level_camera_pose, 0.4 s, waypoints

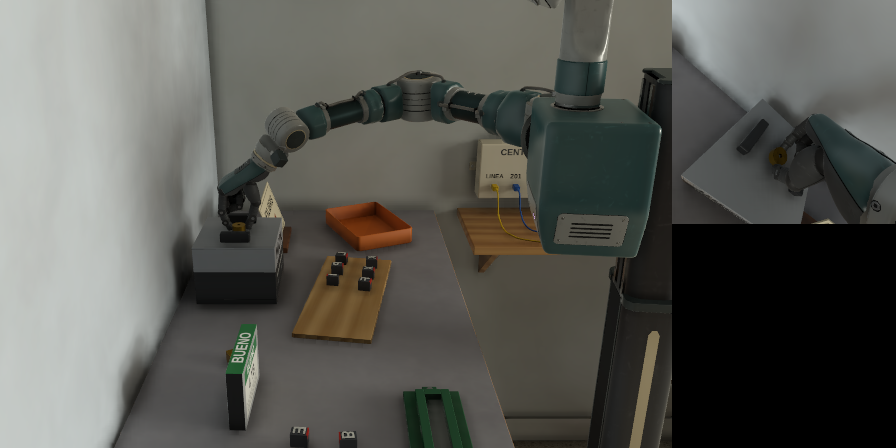R -204 545 1392, -1 100 4, -100 0 -10, 11, tips 14 29 124, 15 66 126, 7 44 64, -10 41 57, -22 41 52. Base. Camera 690, 0 37 93, 100 1 0
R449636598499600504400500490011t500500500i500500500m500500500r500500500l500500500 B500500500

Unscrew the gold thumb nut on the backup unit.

R449636597485598514430500428000t502509498i502487496m500501498r500501499
